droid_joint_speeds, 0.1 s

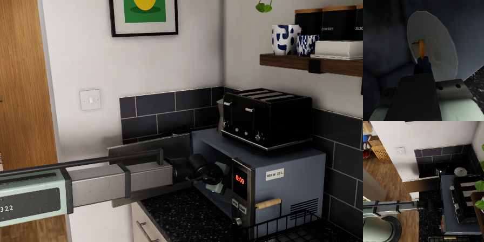R joints 80 87 135 114 23 -35 62, 256 -898 58, 35 -74 -57, -25 52 -82, 3. Camera -796 -386 599, 93 -29 -25, -30 -95 -3

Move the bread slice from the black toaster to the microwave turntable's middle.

[0.00, 0.00, 0.000, 0.000, 0.00, 0.00, 0.00, 0.70]
